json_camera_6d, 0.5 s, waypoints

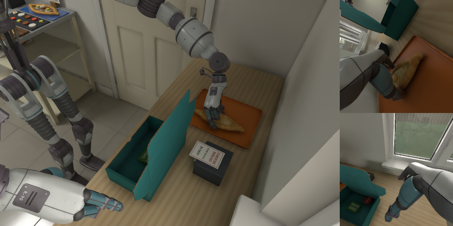R -168 167 467, 17 30 94, 88 38 -28, 83, tips 21 -14 152, 22 125 154, 8 54 93. L 222 26 1017, 36 77 53, 49 -63 60, 52, tips 20 -8 153, 21 -108 154, 9 -54 83. Base. Camera 783, 3 -68 -74
{"right": {"position": [-0.168, 0.167, 0.467], "rotation": [0.437, -0.877, 0.201, 0.884, 0.377, -0.275], "gripper": 0.083, "thumb": [0.021, -0.014, 0.152], "index": [0.022, 0.125, 0.154], "middle": [0.008, 0.054, 0.093]}, "left": {"position": [0.222, 0.026, 1.017], "rotation": [-0.797, -0.044, 0.603, 0.488, -0.635, 0.599], "gripper": 0.052, "thumb": [0.020, -0.008, 0.153], "index": [0.021, -0.108, 0.154], "middle": [0.009, -0.054, 0.083]}, "base": [0.000, 0.000, 0.000]}

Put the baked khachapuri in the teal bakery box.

{"right": {"position": [-0.142, 0.171, 0.486], "rotation": [0.437, -0.877, 0.202, 0.884, 0.377, -0.275], "gripper": 0.067, "thumb": [0.022, -0.002, 0.153], "index": [0.021, 0.112, 0.155], "middle": [0.008, 0.054, 0.093]}, "left": {"position": [0.223, 0.022, 1.013], "rotation": [-0.797, -0.046, 0.602, 0.488, -0.635, 0.599], "gripper": 0.036, "thumb": [0.022, -0.017, 0.153], "index": [0.022, -0.098, 0.154], "middle": [0.009, -0.055, 0.078]}, "base": [0.000, 0.000, 0.000]}
